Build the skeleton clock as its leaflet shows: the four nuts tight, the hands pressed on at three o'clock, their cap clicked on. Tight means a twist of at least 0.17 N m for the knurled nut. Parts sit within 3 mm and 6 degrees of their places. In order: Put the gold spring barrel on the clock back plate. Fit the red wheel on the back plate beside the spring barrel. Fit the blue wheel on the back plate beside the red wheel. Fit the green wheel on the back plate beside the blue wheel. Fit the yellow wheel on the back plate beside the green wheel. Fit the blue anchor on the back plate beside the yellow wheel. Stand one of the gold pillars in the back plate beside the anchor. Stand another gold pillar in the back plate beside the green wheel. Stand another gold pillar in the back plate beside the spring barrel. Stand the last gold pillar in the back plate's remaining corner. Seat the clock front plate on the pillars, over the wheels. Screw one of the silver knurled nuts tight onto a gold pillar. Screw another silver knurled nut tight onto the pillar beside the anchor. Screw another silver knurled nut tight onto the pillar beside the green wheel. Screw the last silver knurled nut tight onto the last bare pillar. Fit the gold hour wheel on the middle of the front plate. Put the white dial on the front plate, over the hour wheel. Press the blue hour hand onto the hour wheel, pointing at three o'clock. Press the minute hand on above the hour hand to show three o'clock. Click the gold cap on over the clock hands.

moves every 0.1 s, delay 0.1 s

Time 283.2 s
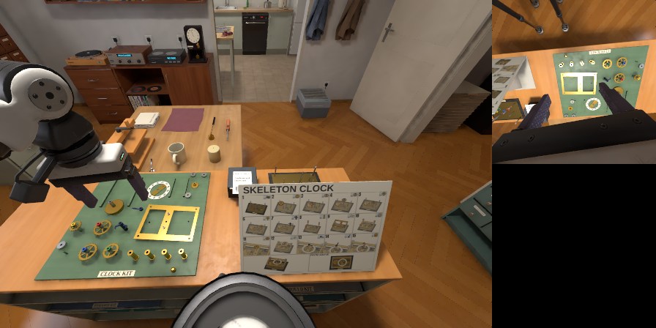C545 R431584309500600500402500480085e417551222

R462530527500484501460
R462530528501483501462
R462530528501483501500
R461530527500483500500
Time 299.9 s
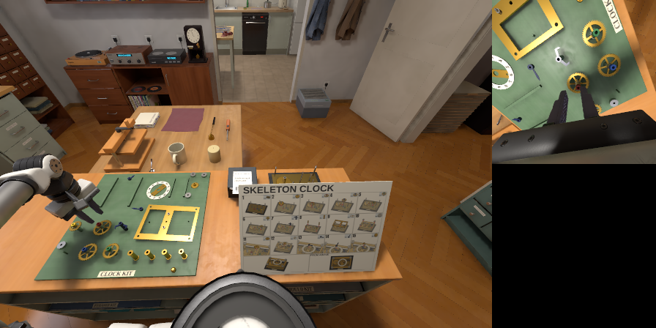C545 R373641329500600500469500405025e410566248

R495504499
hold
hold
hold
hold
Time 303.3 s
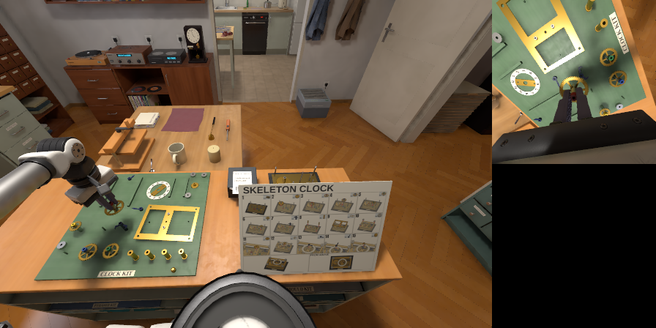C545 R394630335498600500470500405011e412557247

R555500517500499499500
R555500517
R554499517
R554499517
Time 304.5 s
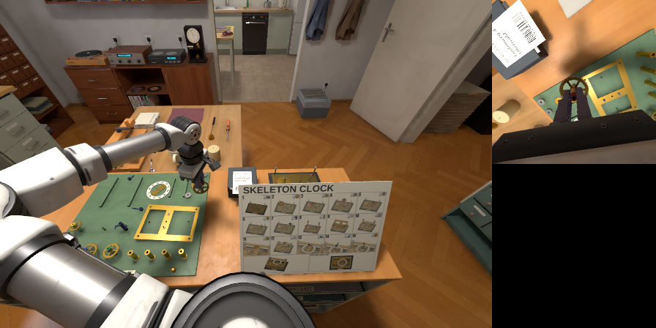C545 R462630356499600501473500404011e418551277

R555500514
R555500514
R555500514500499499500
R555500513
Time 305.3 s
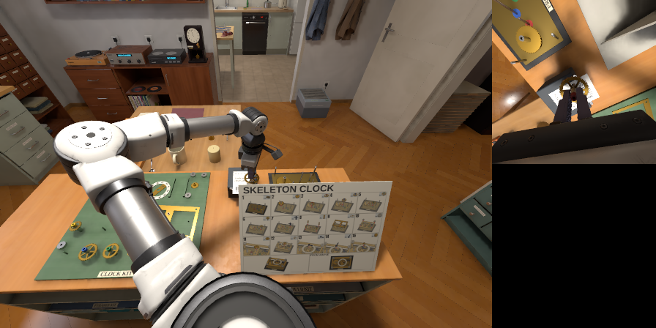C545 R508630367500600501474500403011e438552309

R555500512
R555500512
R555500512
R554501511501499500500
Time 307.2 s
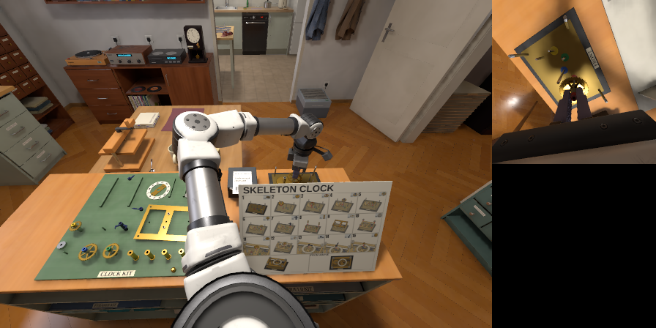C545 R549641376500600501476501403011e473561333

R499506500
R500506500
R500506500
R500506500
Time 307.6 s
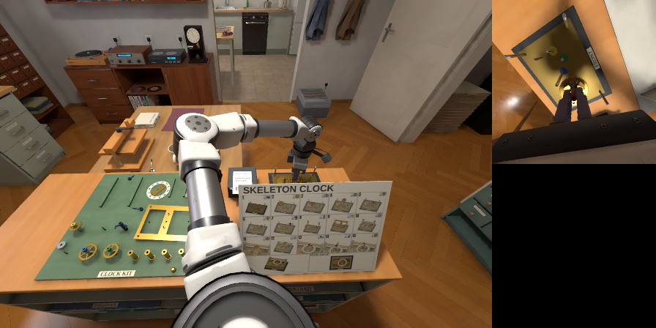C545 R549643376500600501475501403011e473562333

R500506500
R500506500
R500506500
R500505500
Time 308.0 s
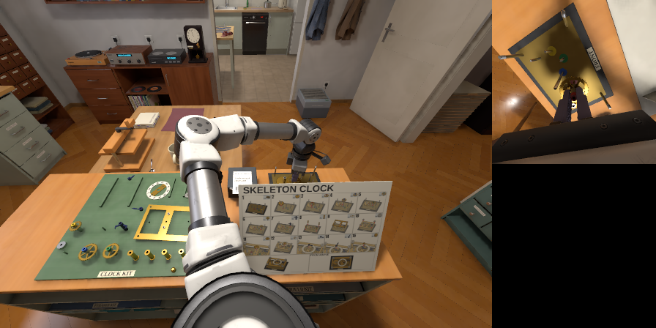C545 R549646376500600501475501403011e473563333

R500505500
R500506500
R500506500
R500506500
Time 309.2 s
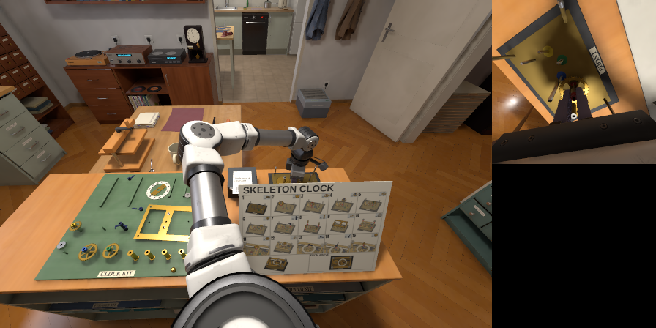C545 R549653376500600501475501403011e474567334

hold
R500501500500500500510
hold
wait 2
R500501500
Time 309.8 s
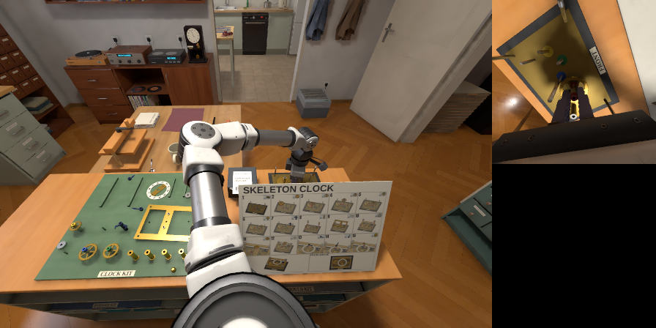C545 R549653376500600501475501403021e474568334

hold
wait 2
R500486500500500500504
R497472499
R483465496
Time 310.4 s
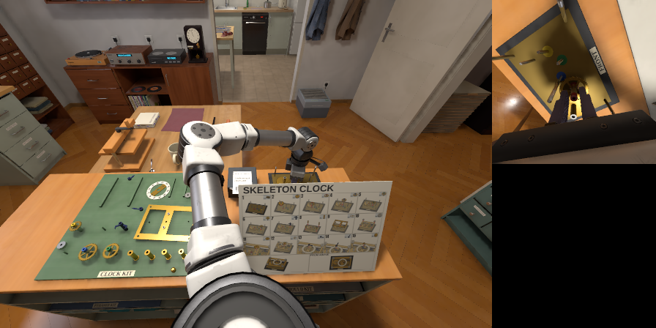C545 R549652376500600501476501403021e474567334

R467469493
R453480491e460480479
R447492489
R444499488
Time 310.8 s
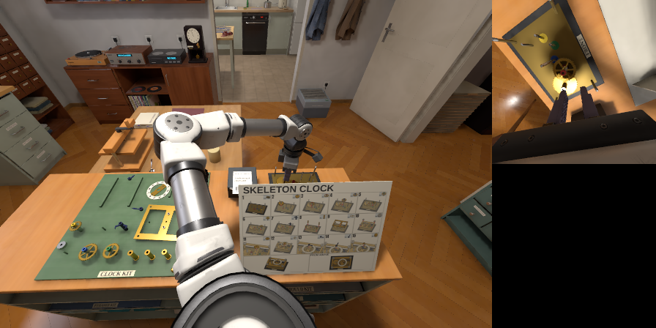C545 R538639374500600502476502403025e463558328

R443500487
R443500488
R443499488
R443499487499500500500
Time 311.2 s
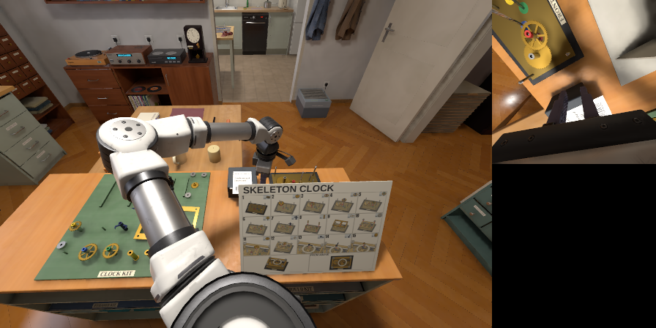C545 R514639369500600502476501403025e445555316

R443500486
R444501485
R444500485500500500500
R444500483
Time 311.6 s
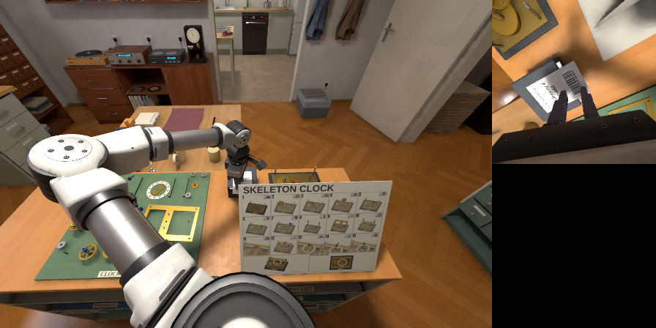C545 R488639362500600501475501403025e427553296

R445500482
R445500481
R446500480
R446500478
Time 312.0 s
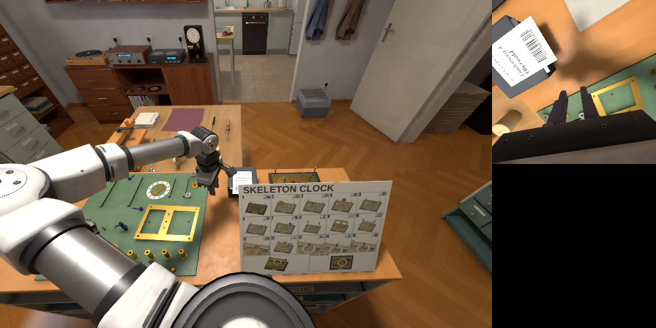C545 R467639355500600501475501403025e420553283

R447500477499501500500
R447500477
R447500476500500500500
R447500475
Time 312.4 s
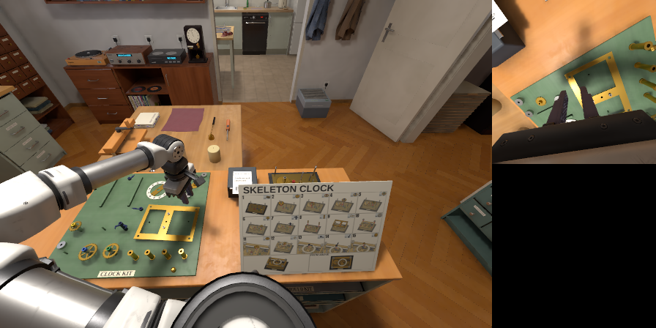C545 R442639345500600500475500403025e414553261

R448500474
R448500474
R449501473
R449500473
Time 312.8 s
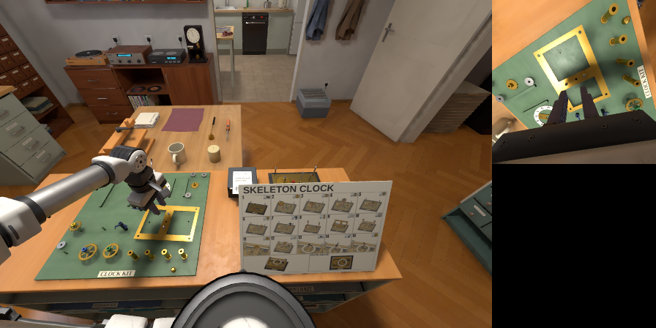C545 R423639335500600500475500403025e413553249

R449500472
R449500472
R449501472
R448500472
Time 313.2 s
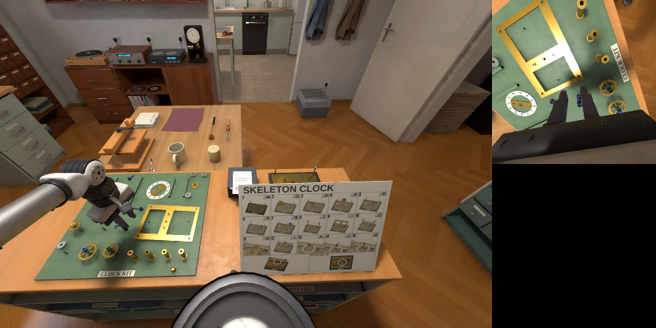C545 R400639322500600500475500403025e413556235

R449500473500501500500
R453501475
R459503478
R470507484
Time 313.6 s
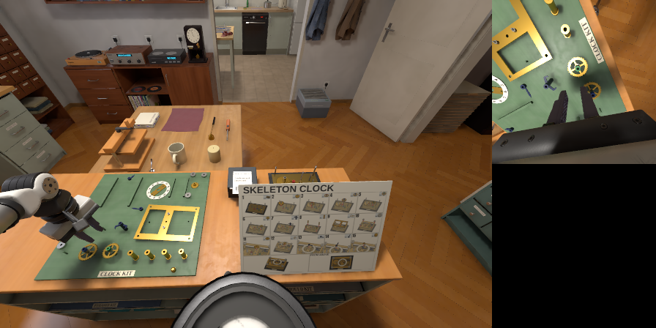C545 R379639311501600500474500403025e413559230

R482511490
R492509495
R496505498
hold
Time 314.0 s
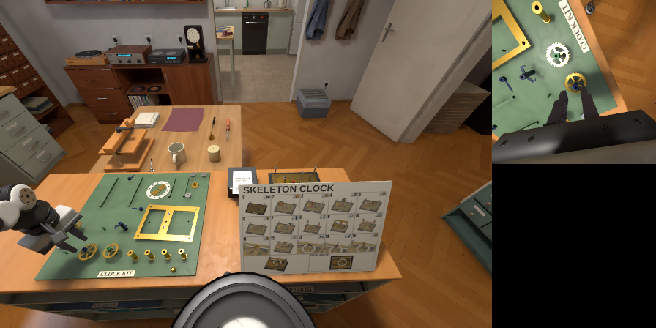C545 R373642307501600500474500403025e413561229

hold
hold
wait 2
R500512499
R500523499500500501500
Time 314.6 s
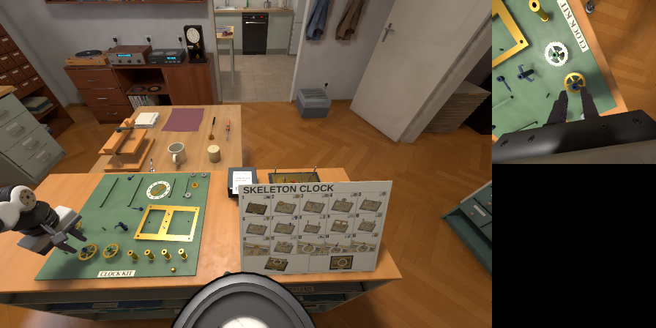C545 R372643307500600500474500403025e413562229

R500526499
R500520500
R500511500
hold
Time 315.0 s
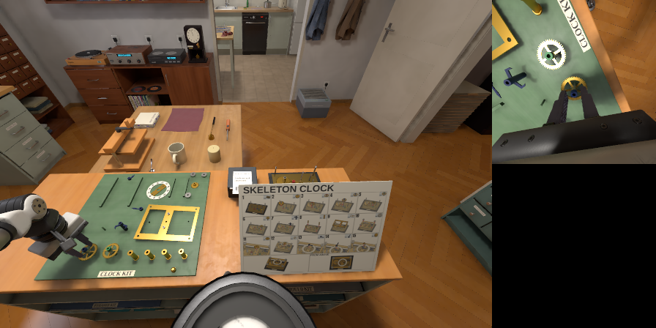C545 R372652306499600500474500403025e412567230

R500500500
hold
R500500500500500500475
hold
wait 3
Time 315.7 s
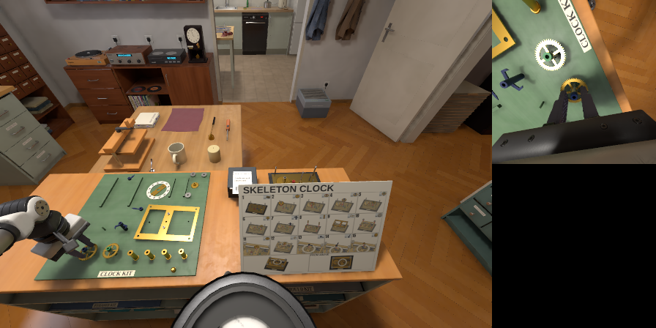C545 R372653306499600500474500403012e412567230

hold
hold
hold
R500487500
R500472500
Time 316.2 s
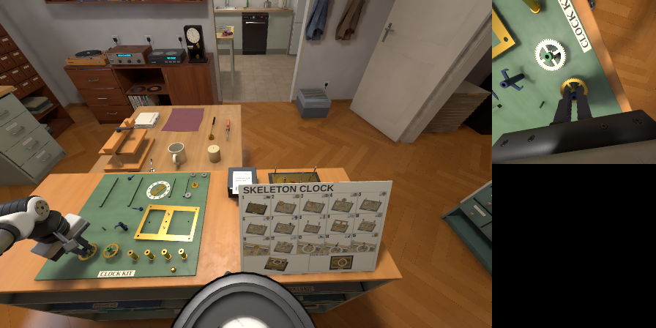C545 R372653306499600500474500403011e412567230

R501457500
R505452502
R520457510
R535469519
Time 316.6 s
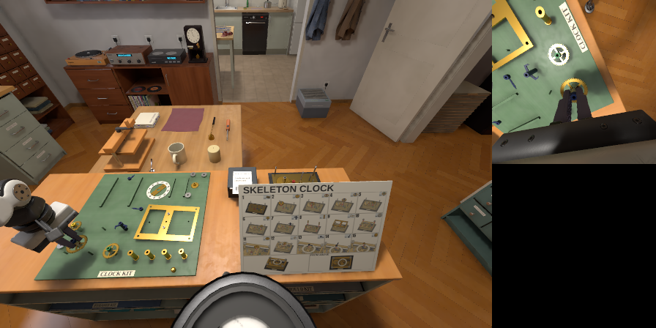C545 R374635307499600500474500403011e414559228

R545484525e503480510
R548493526e502484513
R550497527e500490517
R550498527500499500500
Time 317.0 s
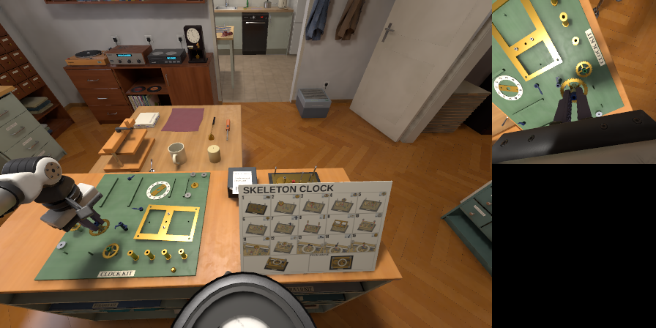C545 R395629319499600500474500403011e415549233

R550498527
R550498527e495507520
R550498527e494512523
R550498526e497505527
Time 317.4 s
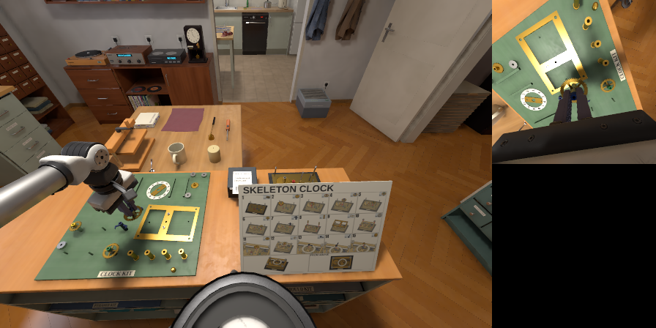C545 R416628330499600500475500403011e414550242

R551498526
R551497525
R551498525
R551498524
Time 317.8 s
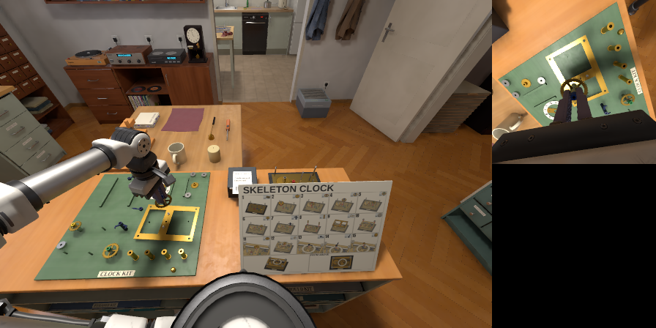C545 R437627341499600500475500403011e414549256

R552498523
R552497522
R552498522
R553498521e510507541
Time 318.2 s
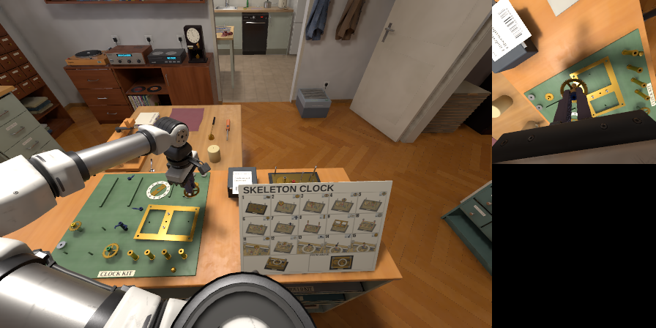C545 R455626349499600500475500403011e417548268

R553498520e510515542
R553498519
R553498518
R554498518
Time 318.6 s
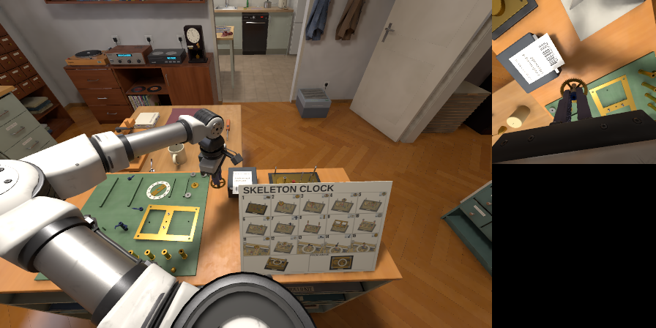C545 R478626358499600500475500403011e422551285

R554497517
R554498516
R555498515
R555498515
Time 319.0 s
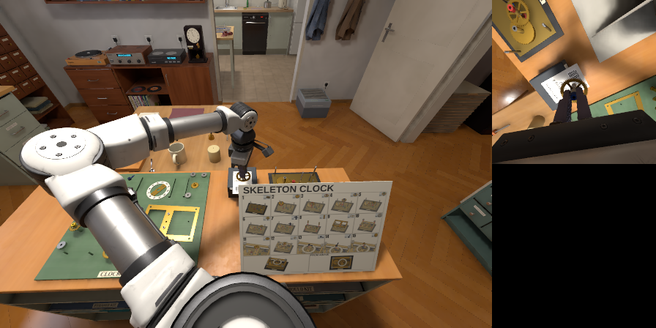C545 R500625365499600501475500403011e433551303

R555498515
R555498514
R555498514500499499500
R555498514
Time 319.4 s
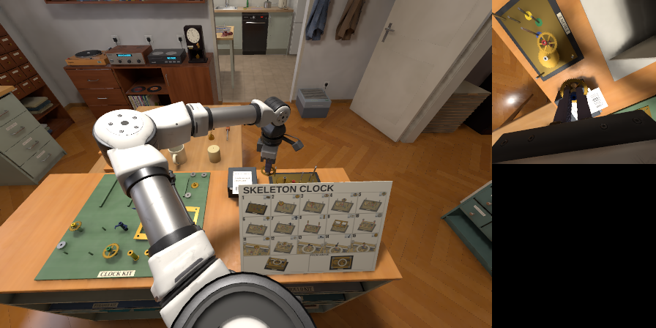C545 R523624371499600501475500403011e448551318

R555498514
R555498513
R550500512
R543502511
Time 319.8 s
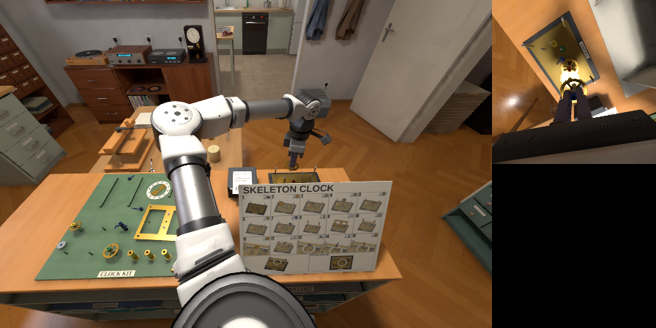C545 R546623376500600500476500403011e467553329

R530507508
R517511505
R507510502
R503505501
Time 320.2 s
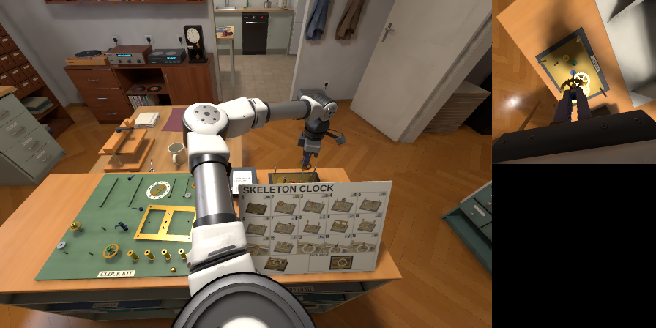C545 R557627379500600501476501403011e479556334

hold
R500500500
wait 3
R500501500
R500504500
R500506500
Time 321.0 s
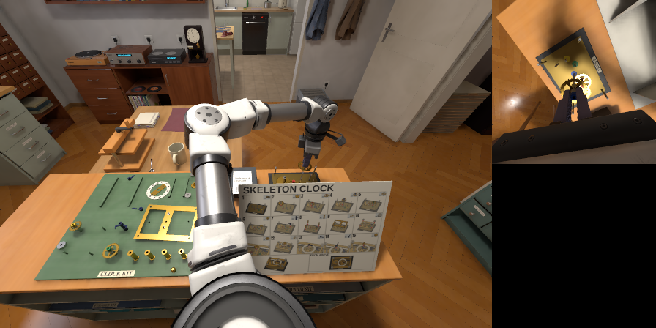C545 R557628380501600501476501403011e480557334

R500506500
R500505500
R501506500
R501506500
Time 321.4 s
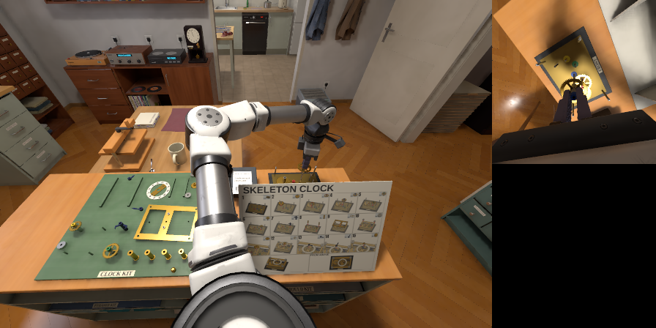C545 R557630380500600501476501403011e480558334

R500506500
R500504500
hold
hold
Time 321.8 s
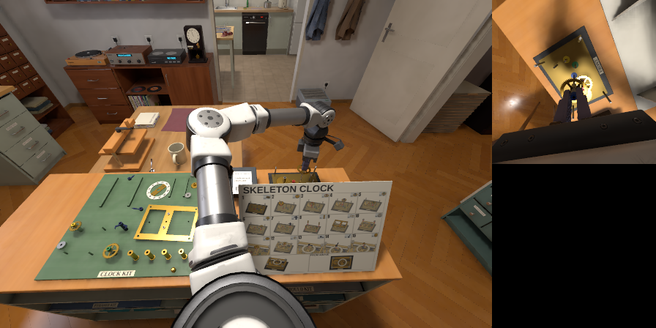C545 R558632380501600501476501403011e480560335

hold
R500508500
R500517500
R500525500
R500527501
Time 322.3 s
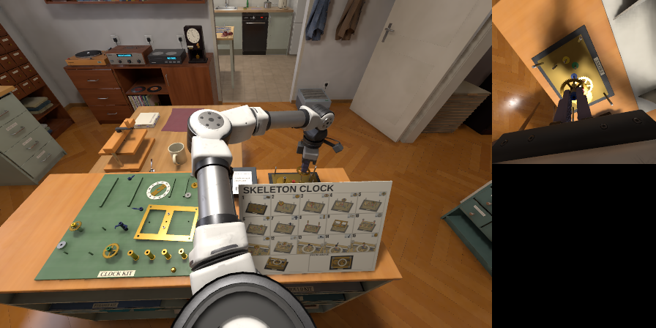C545 R558636380500600501476501403011e480561335

R500528501
R500528501
R500523501
R500517501
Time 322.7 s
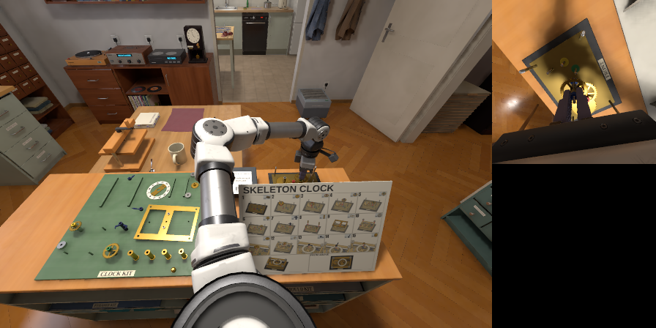C545 R558647380500600501476501403011e481567336

R500510501
R500505501
R500502501
hold
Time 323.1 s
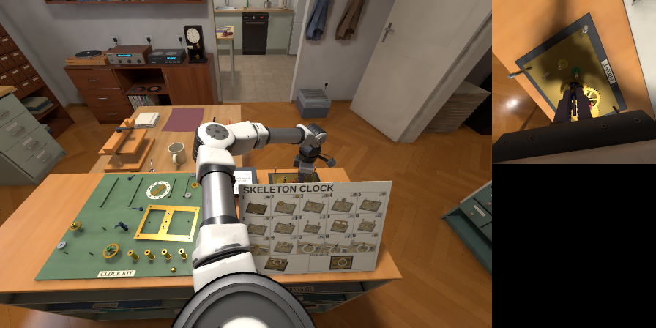C545 R558652380500600501476501403011e482570336

hold
R500500501500500500510
hold
hold
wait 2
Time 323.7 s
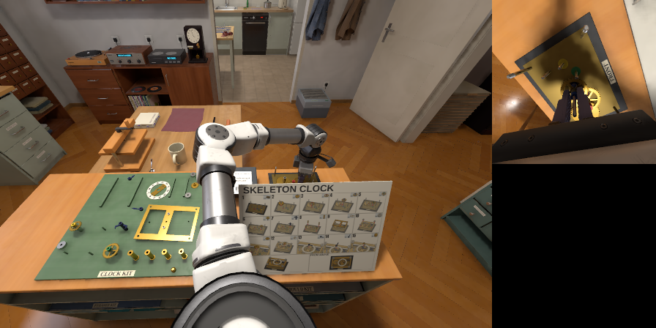C545 R558652380500600501476501403020e482570336

hold
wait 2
R499487500500500500504
R496473500500499500500
R482466501501497500500
